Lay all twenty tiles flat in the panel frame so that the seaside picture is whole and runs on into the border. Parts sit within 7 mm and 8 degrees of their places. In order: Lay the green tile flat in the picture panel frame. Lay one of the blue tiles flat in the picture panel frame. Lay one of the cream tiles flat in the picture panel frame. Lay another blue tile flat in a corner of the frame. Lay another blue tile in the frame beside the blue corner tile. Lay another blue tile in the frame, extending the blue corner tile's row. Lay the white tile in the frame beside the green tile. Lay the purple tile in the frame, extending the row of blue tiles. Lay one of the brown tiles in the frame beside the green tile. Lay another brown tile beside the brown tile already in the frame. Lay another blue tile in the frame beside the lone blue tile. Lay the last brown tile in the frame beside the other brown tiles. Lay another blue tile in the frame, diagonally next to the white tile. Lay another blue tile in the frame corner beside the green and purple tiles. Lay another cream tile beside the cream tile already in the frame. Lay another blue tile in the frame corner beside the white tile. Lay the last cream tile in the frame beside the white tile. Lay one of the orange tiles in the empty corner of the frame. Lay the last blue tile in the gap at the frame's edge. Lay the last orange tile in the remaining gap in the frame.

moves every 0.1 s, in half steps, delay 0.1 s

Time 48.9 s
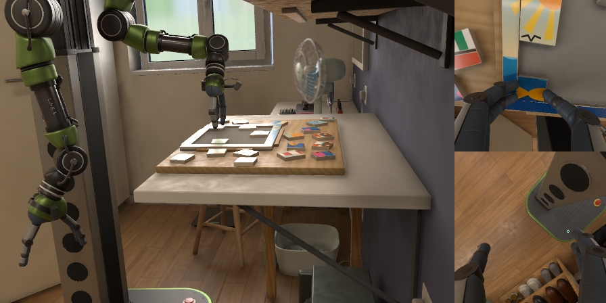C515 R384624505493599511572497570126t500425646i512574647m488574647e393483510 L489566599500600502480502402038t500529645i512474646m488473647e410487627

L504482495500502500500
L510482485t500499500
L528484464500504500500
L549484437500506500500
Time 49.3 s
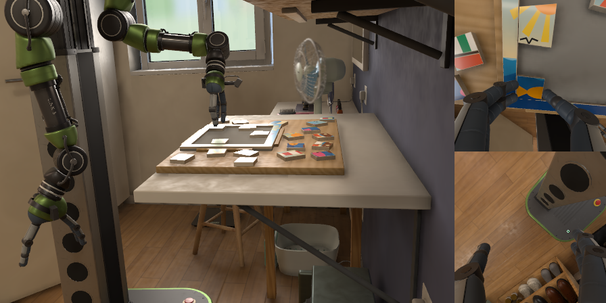C515 R384624505493599511572497570126t500425646i512574647m488574647e393483510 L489564598500600502479502402038t500528646i512473646m488473647e410487628

L572486409500508500500
L590492385499508502500
L600496370
L607498362
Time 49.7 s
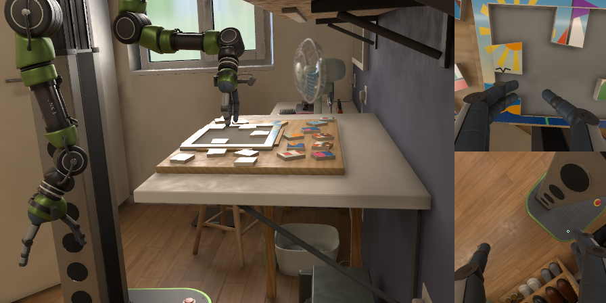C515 R384624505493599511572497570126t500425646i512574647m488574647e393483510 L501562583500600502475502403037t500528645i512473646m488473647e423490628

L605498361498498499500
L605498361498496499500
L605498361498494499500
L605500361498492499500
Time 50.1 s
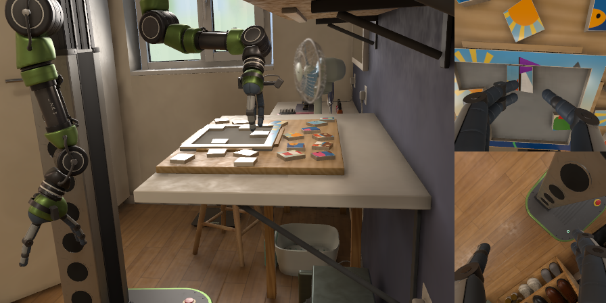C515 R384624505493599511572497570126t500425646i512574647m488574647e393483510 L521562557500600502476502403037t500528645i512473646m488473647e452489615

L603502367497492500500
L594508378497492500500
L578512399498492499500
L555512426
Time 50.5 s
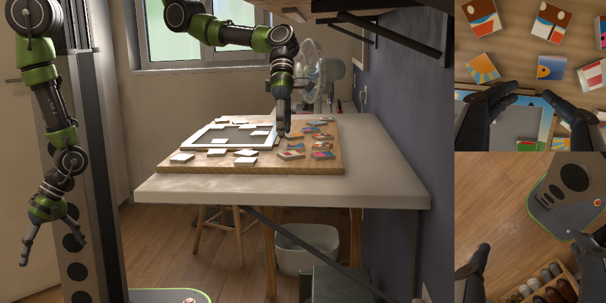C515 R384624505493599511572497570126t500425646i512574647m488574647e393483510 L536563538499600502480501402037t500528645i512473646m488473647e469483603

L532510456498496499500
L514504480
hold
hold
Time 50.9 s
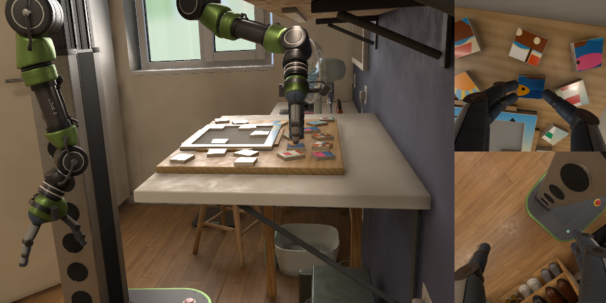C515 R384624504493599511572497570126t500425646i512574647m488574647e393483510 L542565530499600501482501402037t500528645i512473646m488473647e480475593

hold
hold
L499500502
hold
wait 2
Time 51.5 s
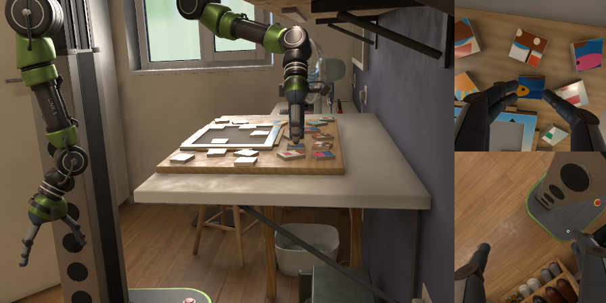C515 R384624505493599511572497570126t500425646i512574647m488574647e393483510 L542565530500600501482501402037t500528645i512473646m488473647e480475593

hold
hold
hold
L497498503
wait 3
L497506500
L496512502498500499500
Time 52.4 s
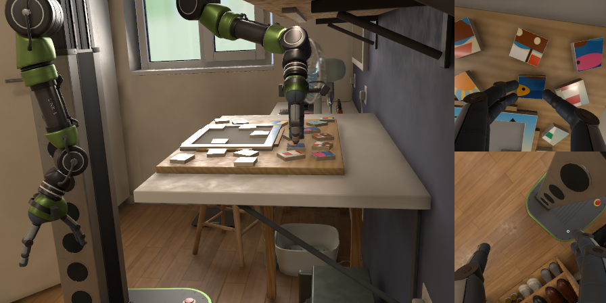C515 R384624505493599511572497570126t500425646i512574647m488574647e393483510 L542565530500600501482501402037t500528645i512473646m488473647e480475593

L496516502
L496516502
hold
hold
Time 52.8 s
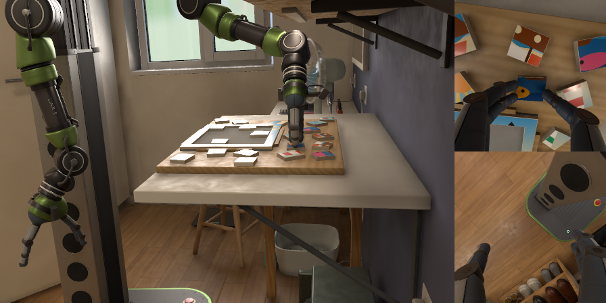C515 R384624505493599511572497570126t500425646i512574647m488574647e393483510 L541568530500600500482501402037t500528645i512473646m488473647e481474592

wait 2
Lt500496500i500505500m500505500
hold
Lt500496500m500505500
Lt500494498i500505498m500505498
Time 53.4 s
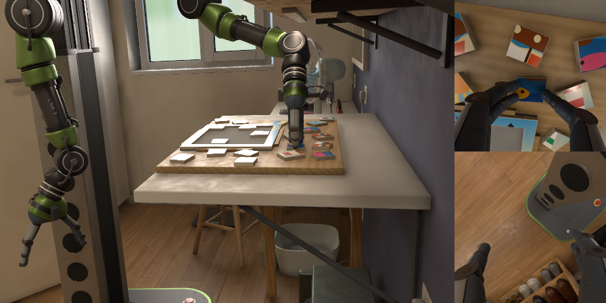C515 R384624505493599511572497570126t500425646i512574647m488574647e393483510 L541568530500600500482501402032t500525645i512476647m488476647e481474592

Lt500486495i500510496m500511496
L499500502t500484494i500512496m500512496
L499492502t500485495i500512497
L499478502
L495466506
L486462514
L470466532502502501500
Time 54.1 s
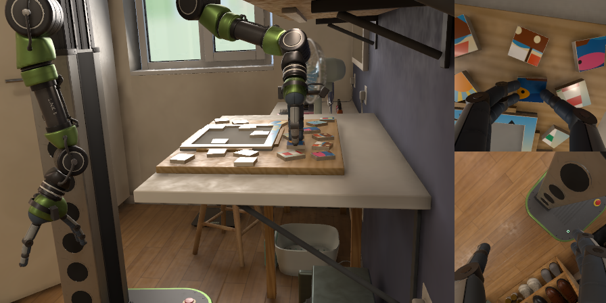C515 R384624505493599511572497570126t500425646i512574647m488574647e393483510 L541564530500600500482500402031t500525645i512476647m488476647e478477595

L449476554503504500500
L425486576
L406492596503504500500
L395496608503504500500
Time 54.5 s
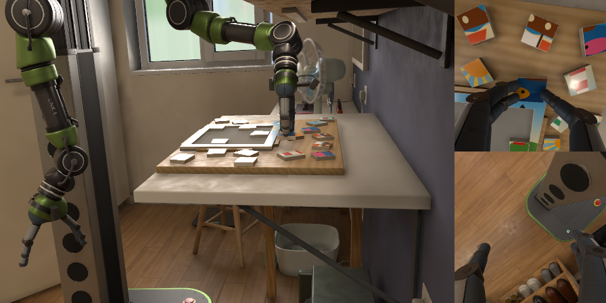C515 R384624505493599511572497570126t500425646i512574647m488574647e393483510 L534561537500600501481501402031t500525645i512476647m488476647e469483601

L390496614503504500500
L387498614504504498500
L388498613506504500500
L388500613
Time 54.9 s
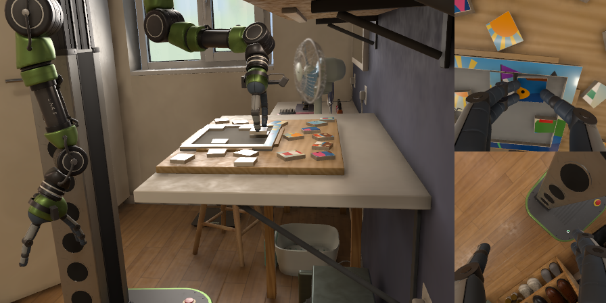C515 R384624505493599511572497570126t500425646i512574647m488574647e393483510 L517560555501600503479503402031t500525645i512476647m488476647e448490617

L390500611504502501500t500486496i500511497m500511497
L392502608504502501500
L402504600
L419506583503500500500
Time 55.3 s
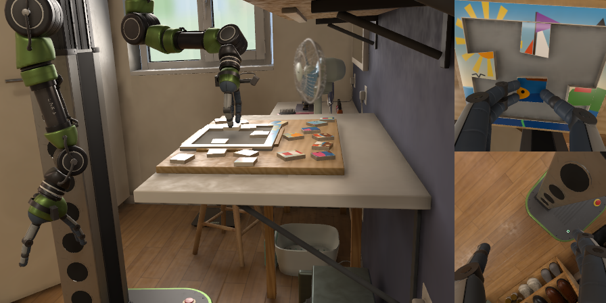C515 R384624505493599511572497570126t500425646i512574647m488574647e393483510 L499560574501600505477505403031t500524645i512476647m488476647e427490629

L440508562
L463506537503500500500t500487496
L482504518i500510497
hold
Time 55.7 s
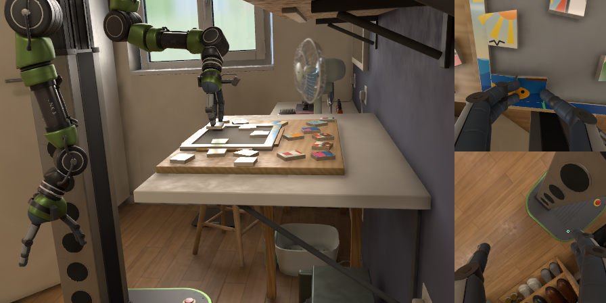C515 R384624505493599511572497570126t500425646i512574647m488574647e393483510 L487561586502600506477506403031t500524645i512476647m488476647e414487634

hold
hold
hold
hold
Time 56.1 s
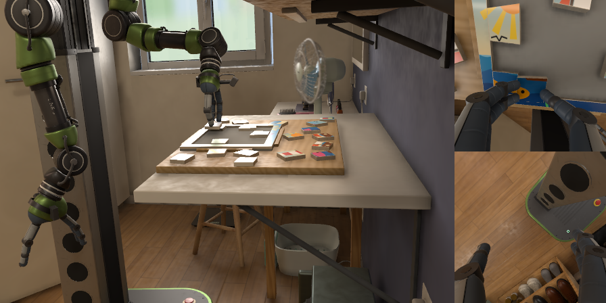C515 R384624505493599511572497570126t500425646i512574647m488574647e393483510 L486562586501600507477507403031t500524645i512476647m488476647e413487635

hold
hold
hold
L503500500
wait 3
L501510498
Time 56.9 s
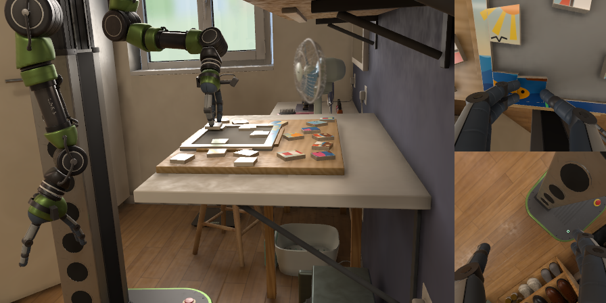C515 R384624505493599511572497570126t500425646i512574647m488574647e393483510 L486562586501600507477507403031t500524645i512476647m488476647e413487635

L501518498500500497500
L502524501
L499522504
hold
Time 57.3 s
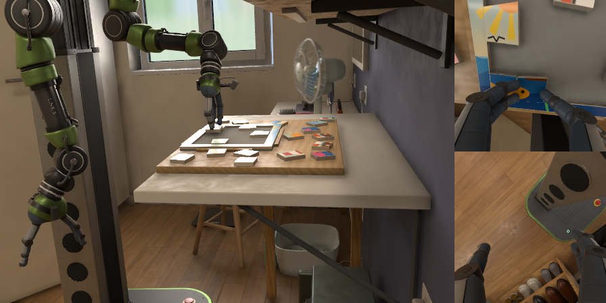C515 R384624505493599511572497570126t500425646i512574647m488574647e393483510 L487565586502600507477507403031t500524645i512476647m488476647e413487635

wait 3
Lt500489496i500509497m500509497
L500500500t500495498i500504498m500504498
Lt500502500i500499500m500499500
Lt500504501i500497500m500497500
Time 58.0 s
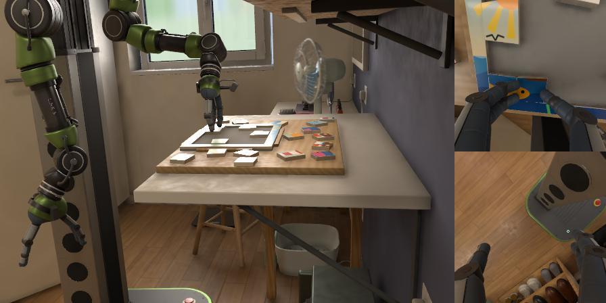C515 R384624505493599511572497570126t500425646i512574647m488574647e393483510 L486566587503600507477507403032t500525645i512476646m488476646e413487635

Lt500504501i500496500m500496500
Li500497500m500497500
L500496500m500499500
L500488500500500503500
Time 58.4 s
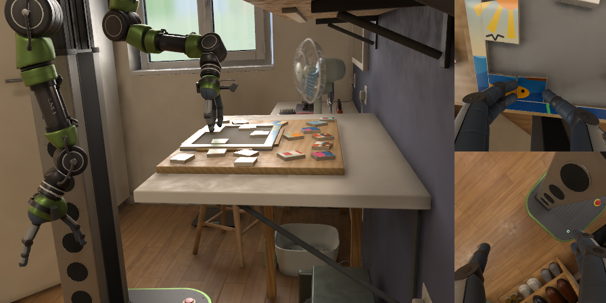C515 R384624505493599511572497570126t500425646i512574647m488574647e393483510 L486566587503600507477507403039t500528646i512472646m488472646e413487635

L503482505
L511480515499498502500
L524476536497494500500
L539472565497492500500
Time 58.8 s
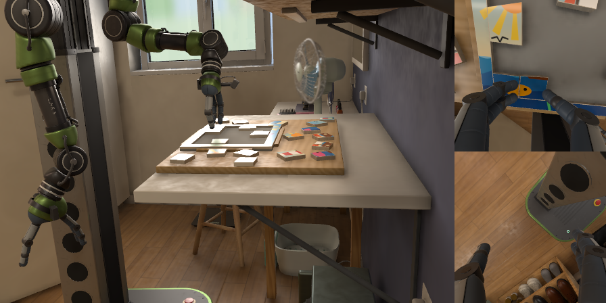C515 R384624505493599511572497570126t500425646i512574647m488574647e393483510 L487563588502600506478506403039t500528646i512472646m488472646e413487634

L548474598497486500500
L549482628497480500500
L536496649497476500500
L519506660497474500500
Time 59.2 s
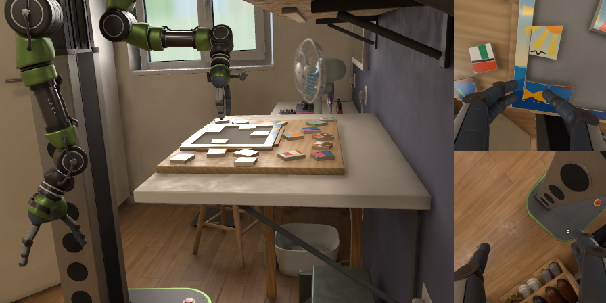C515 R384624505493599511572497570126t500425646i512574647m488574647e393483510 L495559604501600504486504401039t500528646i512472646m488472646e412487627

L499518659497474500500
L482530648499474502500
L473532621499478502500
L473524587
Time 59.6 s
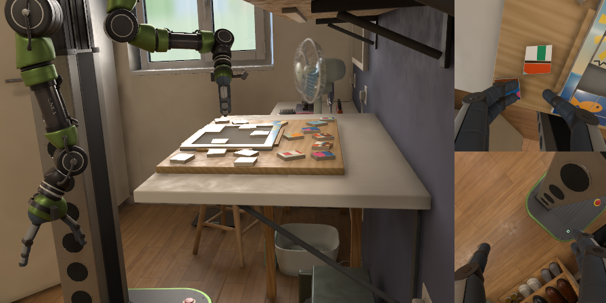C515 R384624505493599511572497570126t500425646i512574647m488574647e393483510 L494563632500600501502501400039t500528646i512472646m488472646e417488614

L479514553500492500500
L488506527
L494502510502498501500
hold
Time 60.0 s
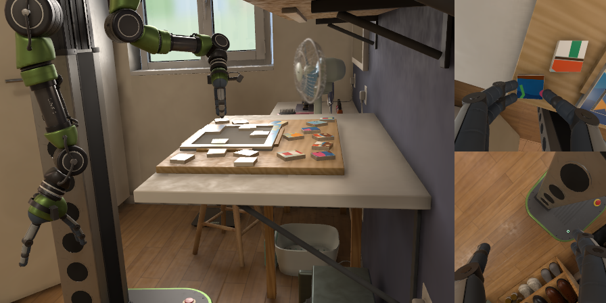C515 R384624505493599511572497570126t500425646i512574647m488574647e393483510 L492565638501600500506500400039t500528646i512472646m488472646e419488612

hold
hold
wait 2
L500508500
L500516500
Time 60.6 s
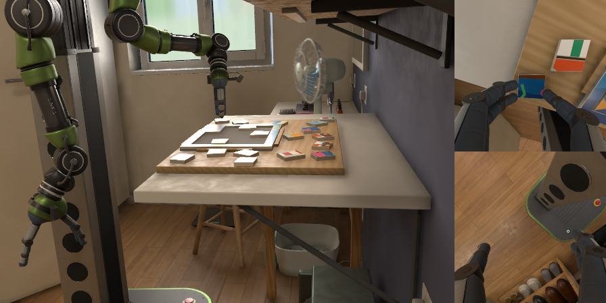C515 R384624505493599511572497570126t500425646i512574647m488574647e393483510 L492565639500600501506501400039t500528646i512472646m488472646e419488612

L501520498
L503518500
hold
hold
